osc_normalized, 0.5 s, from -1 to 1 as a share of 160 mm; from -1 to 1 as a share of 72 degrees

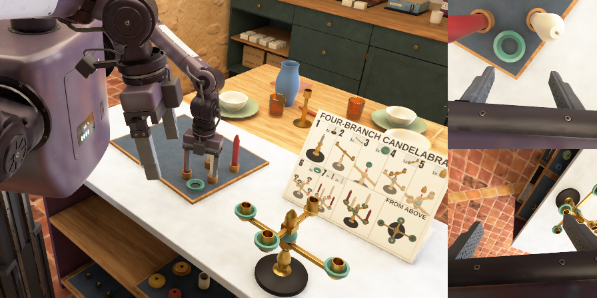R 297 -114 495, 20 0 -98, 0 100 0, 110. L 280 422 100, -1 0 -100, 99 -16 -1, 75. Base. Camera 446 -691 866, -8 85 -52, 99 13 6

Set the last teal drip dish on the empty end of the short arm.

[0.002, -0.001, -0.001, 0.000, 0.000, 0.000, -1.00, -0.125, 0.127, -0.257, 0.000, 0.003, 0.078, -0.36, 0.000, 0.000, 0.000]
